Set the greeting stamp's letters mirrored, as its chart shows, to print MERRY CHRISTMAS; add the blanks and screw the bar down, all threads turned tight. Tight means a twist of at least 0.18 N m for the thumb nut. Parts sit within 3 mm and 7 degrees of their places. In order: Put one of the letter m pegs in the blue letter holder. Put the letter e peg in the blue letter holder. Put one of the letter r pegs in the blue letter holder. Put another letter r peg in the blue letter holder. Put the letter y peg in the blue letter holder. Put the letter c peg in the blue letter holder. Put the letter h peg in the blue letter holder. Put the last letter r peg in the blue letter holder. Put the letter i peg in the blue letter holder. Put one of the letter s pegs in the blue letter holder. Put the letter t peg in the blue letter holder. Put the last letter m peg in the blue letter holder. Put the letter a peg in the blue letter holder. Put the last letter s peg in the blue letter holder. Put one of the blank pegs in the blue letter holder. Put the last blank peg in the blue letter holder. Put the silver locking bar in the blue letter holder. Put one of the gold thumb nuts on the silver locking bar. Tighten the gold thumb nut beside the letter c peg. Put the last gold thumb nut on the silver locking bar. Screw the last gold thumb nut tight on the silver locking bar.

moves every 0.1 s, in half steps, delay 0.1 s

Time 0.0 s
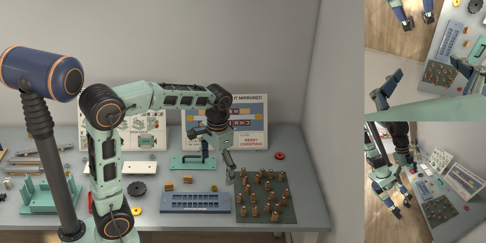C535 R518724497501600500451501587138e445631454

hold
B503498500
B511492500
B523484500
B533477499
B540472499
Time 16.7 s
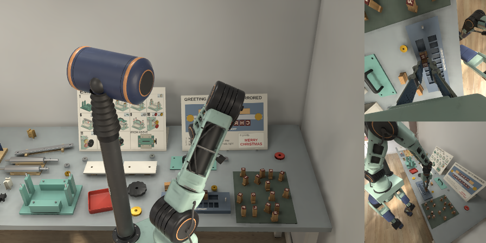C535 R505786541500600500496500400016e522650485

R500498500500498500500
hold
hold
R500502502
R500504502
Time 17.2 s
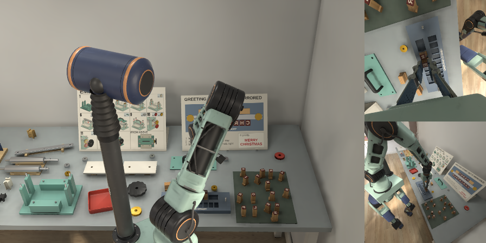C535 R505786541500600501496501400016e521650485

R500508502
R500510500
R500512500
R500512500
R500512500
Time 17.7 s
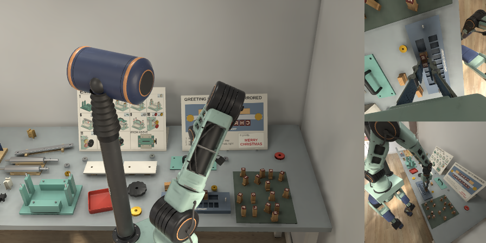C535 R505788541500600501496501400016e522651487

R500508502
R500504502
R500502500
hold
hold
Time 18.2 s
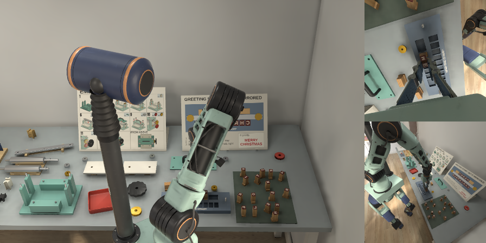C535 R505790541500600500496500400016e522652488

R500500500500500498510
R500500500500500498509
hold
hold
R500496500
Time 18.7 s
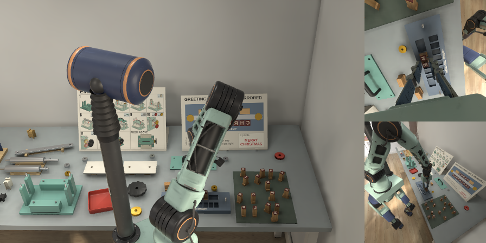C535 R505790542501600501496501400026e521652488

R500480500
R504462500
R518452498500506502500
R541456497500516502500
R577470493500532500500
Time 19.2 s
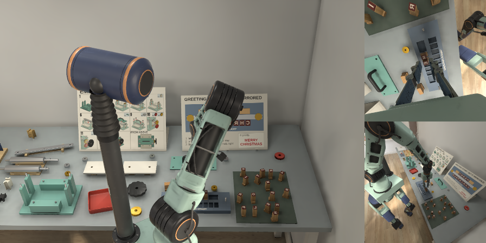C535 R507781541500600501493501400026e521649483

R604484489500546500500
R617494486500554500500
R616502488500552500500
R598512490500542500500
R576520491498530500500
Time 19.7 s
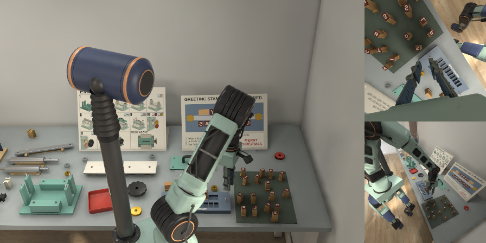C535 R533778539500600501456501410026e527648475

R543522495498516498500
R520520498500506498500
R506510501
hold
R500500500
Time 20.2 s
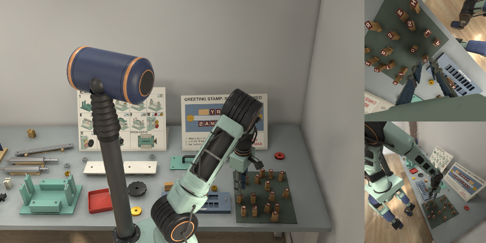C535 R544783538500600500443500418026e532652476

hold
R500504500
R500512500
R500520500500502500500
R500528500
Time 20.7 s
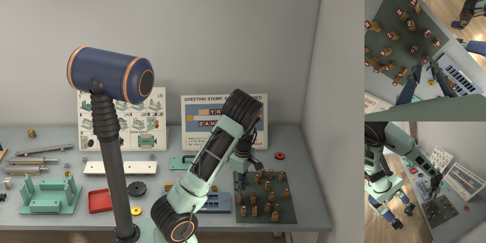C535 R544785537500600501443501418026e532652476

R498530500
R500526500
R500516500
R500506500
hold
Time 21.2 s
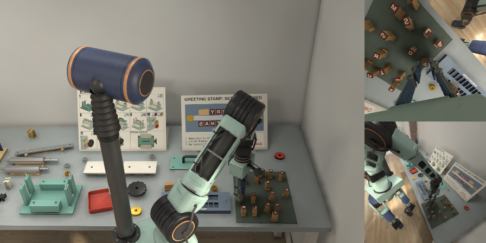C535 R544791538500600500442501418026e534655480

R500500500
hold
R500500500500500500483
hold
hold
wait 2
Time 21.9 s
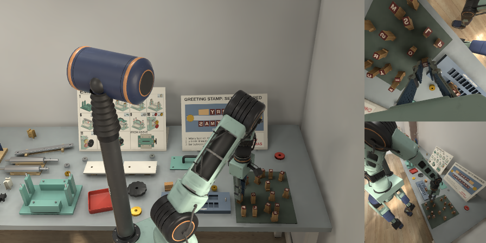C535 R544791537500600501442501418017e534655480

hold
R500494500
R500478500
R500458500
R498434502500498500500
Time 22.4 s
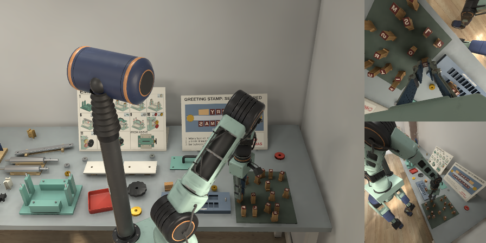C535 R544789537501600501442501418016e534654479

R488426503500494500500
R457438505500486500500
R423458507498474500500
R392478509498460500500
R376490511500450502500
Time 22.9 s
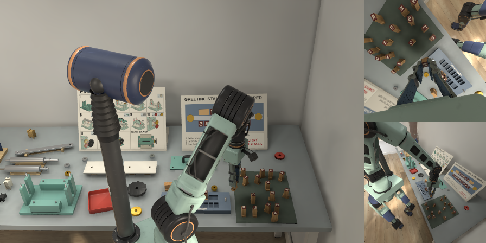C535 R535773538501600501452501412016e525646472

R376500511500450502500
R384506510500454502500
R404516508500466502500
R433528506500480502500
R463548506500490502500
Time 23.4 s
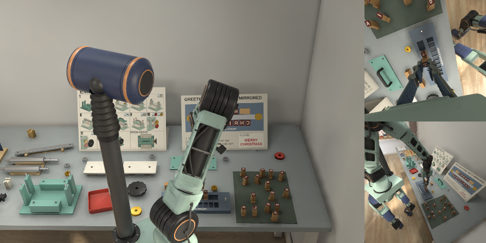C535 R504773541501600501492501400016e516644477

R488558503
R498548500
R500530500
R500512500
hold
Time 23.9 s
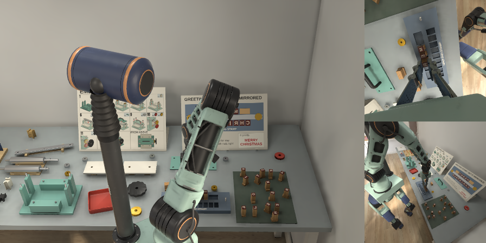C535 R499785542500600500496500400016e518649487

hold
R500500500
R500504500
R500508500
R500510500
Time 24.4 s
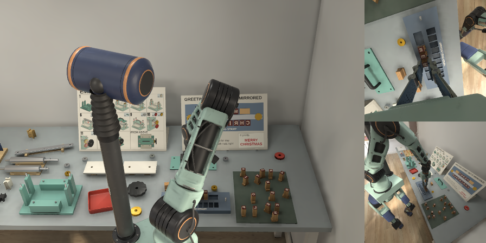C535 R499786542500600501496501400016e518650487

R500510500
R500512500
R500512500
R500510502
R500506502
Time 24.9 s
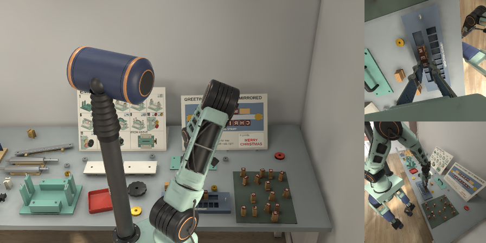C535 R499789542500600501496501400016e518651489

hold
hold
R500502500502500500510
R500502500502500500509
R500500500500500500500
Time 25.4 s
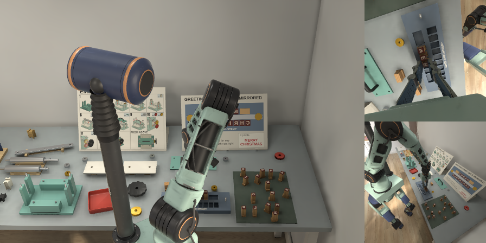C535 R499790542500600501496501400022e519651490

hold
R500494500
R500480500
R506464501
R516454502
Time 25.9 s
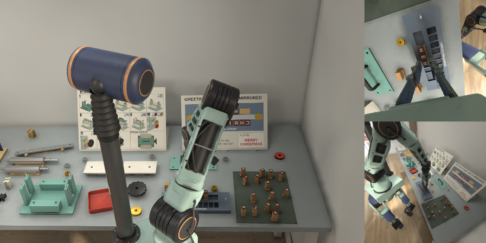C535 R499787542500600501496501400026e518650489

R538454505500498500500
R571466511
R601482516500498500500e549514476
R615494518498496500500
R621498519498494500500
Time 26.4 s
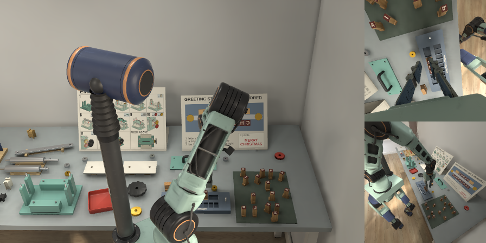C535 R517778545500600501498501400026e524648480

R619500519500494500500
R621502519
R621502519500496498500
R621502519500494498500
R619502519500494498500
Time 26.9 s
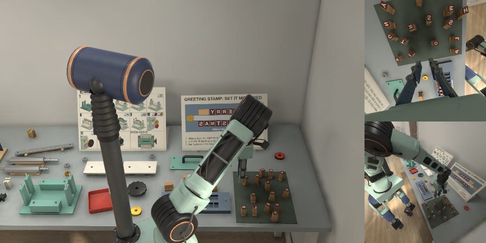C535 R550778550500600500503500400026e539658477

R609506517
R589514513502498498500
R565520510502498498500
R537520507
R516516504
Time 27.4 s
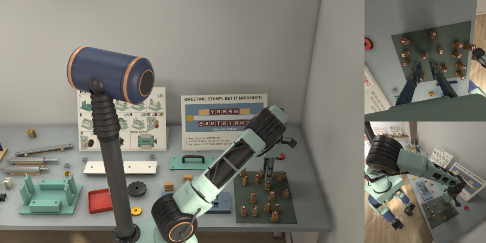C535 R574781553500600500505500400026e549670479

R504510502
hold
hold
hold
R498508500
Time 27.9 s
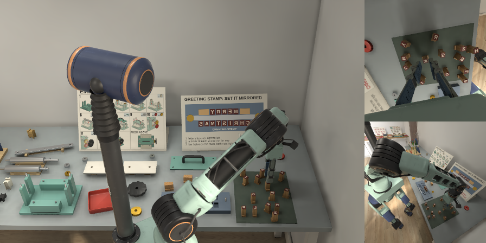C535 R575783554501600501505500400026e550672480

R498518500
R498528500
R500534500
R500530498
R500518500
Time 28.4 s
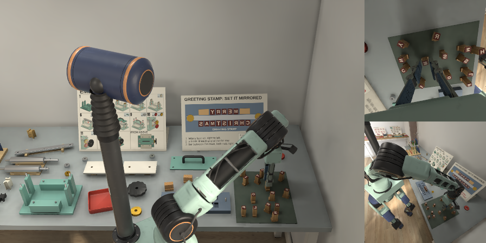C535 R575789553501600500505500400026e551674481

hold
R500502500
hold
hold
R500500500500500500483
hold
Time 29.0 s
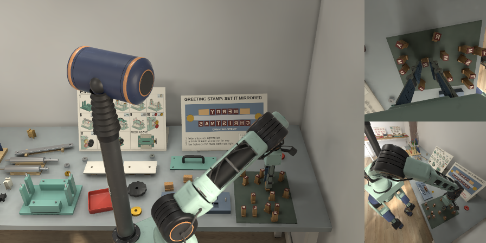C535 R575791553501600501505501400026e552675481

hold
hold
hold
hold
R500498500
R500484500
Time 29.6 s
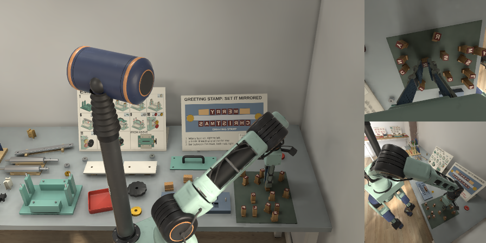C535 R575791553501600501505501400016e552675481

R500466500
R498442500500502500500
R494426499500508500500
R474434495498522500500
R451452492498542500500
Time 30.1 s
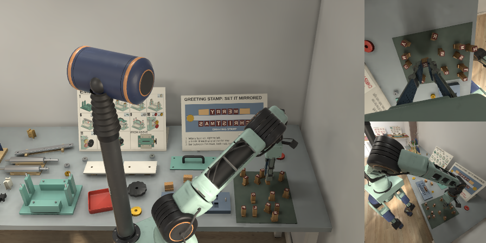C535 R574779553501600501503501400016e549669479

R427472491498566500500
R411482487498586502500
R411492487498596502500
R419498488500598502500e445462507
R423500488500602502500e447468508
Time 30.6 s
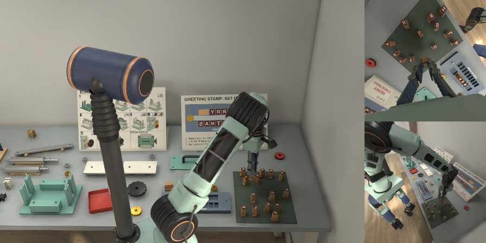C535 R555772551501600500443500418016e534655479

R427500489498602502500e446470510
R429500491498602500500e444474511
R433500492498598500500
R433500490500600500500
R431500489500602500500
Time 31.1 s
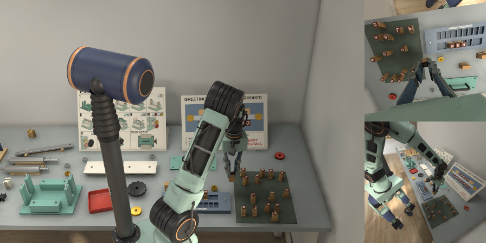C535 R535772548500600500400500498016e519647481

R429500489500600500500
R427498489500600502500
R423498488500600500500
R419502488500598500500
R417504488500588500500
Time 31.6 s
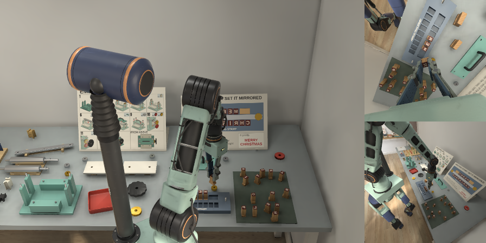C535 R515772545500600501440499580016e504641481

R419508488500578500500
R431516489500558500500
R446526493500542500500
R470544494500522502500
R490556499500508502500
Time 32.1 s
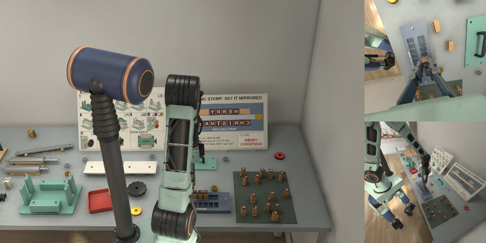C535 R495775542501600501500499600016e493640483

R500548500
R500532500
R500514498
hold
hold
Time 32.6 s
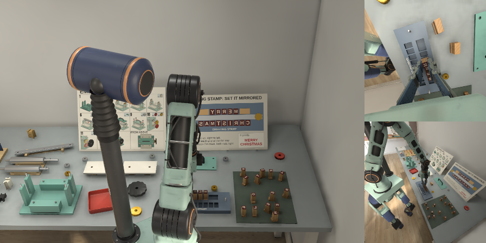C535 R494786542500600501503499600016e493644490

hold
hold
R500502500
R500506500
R500510500
R500512500
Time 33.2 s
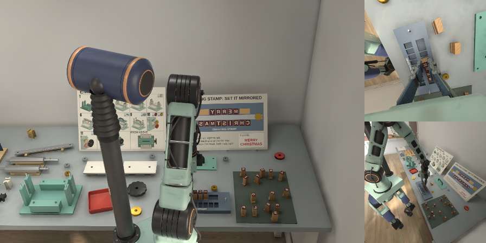C535 R494787542500600501503499600016e493644491

R500512500
R500510500
R500510502
R500508502
hold
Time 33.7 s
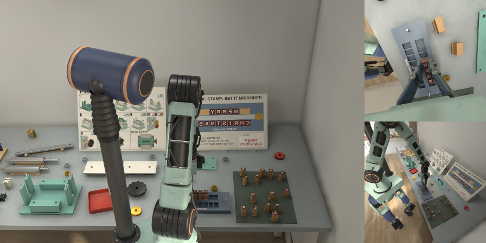C535 R494790542500600501503499600016e494646493

hold
hold
R500500500500502500510
R500500500500502500509
hold
hold
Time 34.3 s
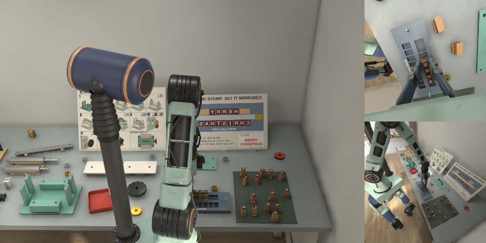C535 R494790542500600501504499600026e494646493

R498492500
R498478500
R506464501
R518452504500502500500
R543454511500506500500
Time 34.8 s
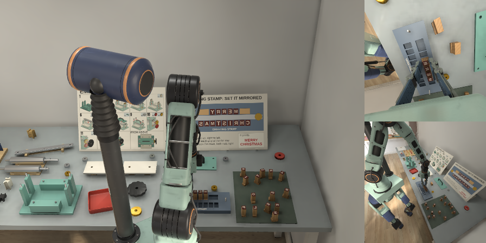C535 R494787542500600501504499600026e493644490

R574468519500510500500
R600484526498516500500
R611494530498520500500
R617498531500524500500
R617500529500528500500
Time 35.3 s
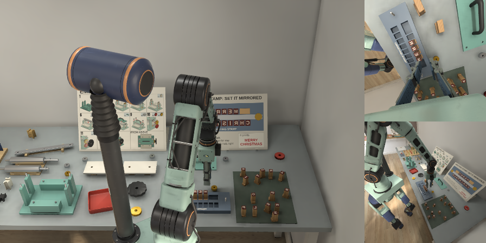C535 R512778547500600500514500599026e501644488

R617500529500530498500
R615502530500530498500
R615502530502530498500e554536523
R617500531502530498500
R617500531500528498500
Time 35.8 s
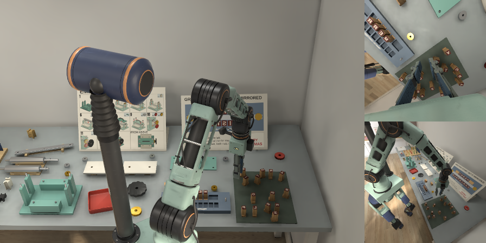C535 R547778556500600500542500591026e514653495

R615500530500526498500
R613502530502524498500
R611504528502522498500
R602510525500518498500
R580516522500512498500
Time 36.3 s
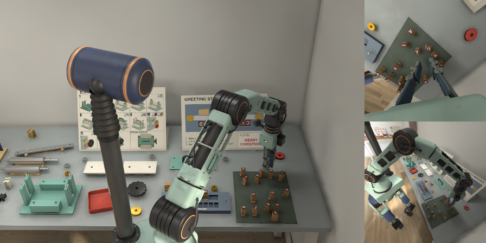C535 R578778563500600500563500578026e529669503

R556520517502506498500
R531522508502504498500
R514516504
hold
hold
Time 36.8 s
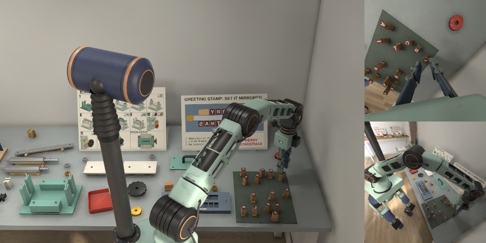C535 R592783567500600500568500573026e536681506

hold
R498510500
R498520500
R500530500
R500534500
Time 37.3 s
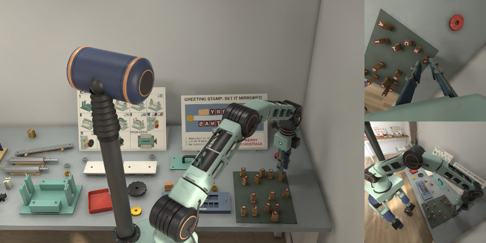C535 R591785567501600500568499574026e536682507

R500528500
R500516500
R500508500
hold
hold
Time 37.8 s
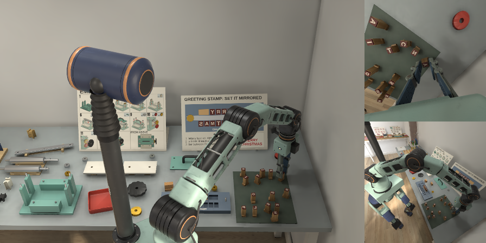C535 R591791567501600500568499574026e537685508

hold
R500500500500500500483
hold
hold
hold
hold
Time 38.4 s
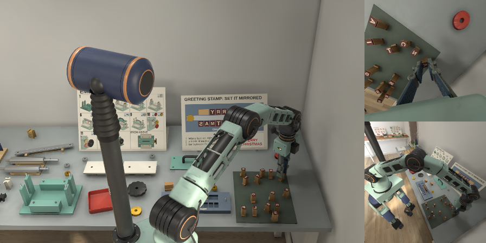C535 R591791567501600500568499574017e537685508

hold
R500490500
R500474500
R498450500500498500500
R496428500500494500500
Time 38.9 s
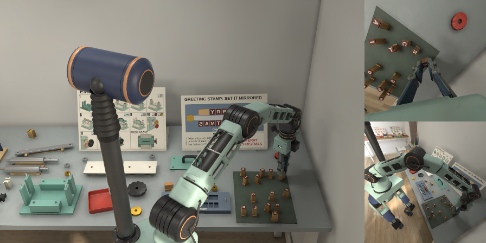C535 R591787567501600500568499574016e537683507

R478424495500482500500
R449442488500464500500
R422466480500440500500
R402482476498418502500
R396492475498404502500
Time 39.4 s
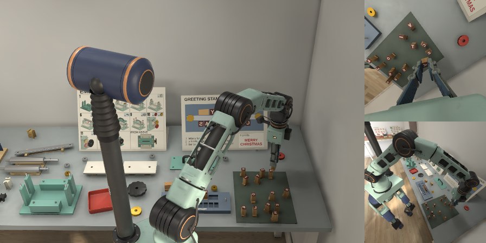C535 R579772564501600501537498593016e530668501

R402498478500398502500
R410500479500396502500e489462462
R416500478498396502500
R420500480498396502500
R420498482498394502500
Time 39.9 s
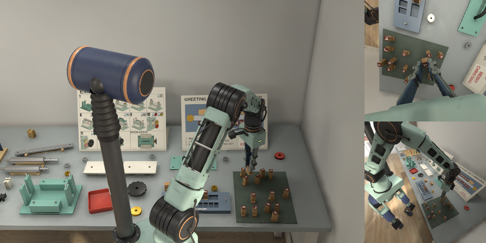C535 R553772558501600501445500583016e523654491

R424500481500394502500
R422500480500394502500
R424500481500396502500
R424500483498396500500
R422500482500396500500
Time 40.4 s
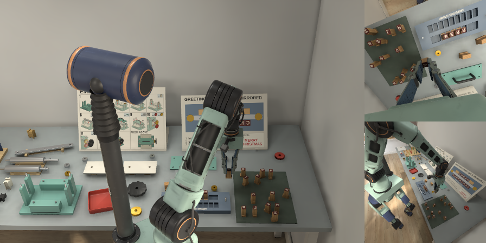C535 R532772552501600500400501499016e520649484

R418500480500396502500
R414498477500396502500
R408500479500394500500e497494488
R404502478500400500500
R402504476500412502500
